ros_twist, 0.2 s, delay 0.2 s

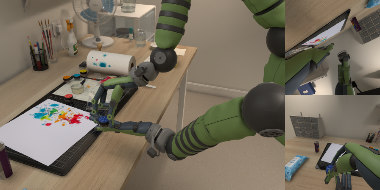R 621 -353 157, 44 20 -87, 61 -79 13, 23, tips 15 13 147, 15 64 144, 7 37 68. L 581 -394 192, 39 -42 82, -48 67 57, 31, tips 63 -122 85, 27 -162 113, 4 -174 119. Camera 821 330 646, -37 -78 -50, -90 43 1

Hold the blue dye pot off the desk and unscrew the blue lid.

right_twist: {linear: {x: -0.054, y: -0.069, z: -0.008}, angular: {x: -0.01, y: 0.01, z: 0.70}}
right_gripper: {position: 0.008}
right_thumb: {thumb_x: 0.000, thumb_y: 0.000, thumb_z: 0.000}
right_index: {index_x: 0.000, index_y: 0.000, index_z: 0.000}
right_middle: {middle_x: 0.000, middle_y: 0.000, middle_z: 0.000}
left_twist: {linear: {x: 0.000, y: 0.000, z: 0.000}, angular: {x: 0.00, y: 0.00, z: 0.00}}
left_gripper: {position: 0.031}
left_thumb: {thumb_x: 0.000, thumb_y: 0.000, thumb_z: 0.000}
left_index: {index_x: 0.000, index_y: 0.000, index_z: 0.000}
left_middle: {middle_x: 0.000, middle_y: 0.000, middle_z: 0.000}
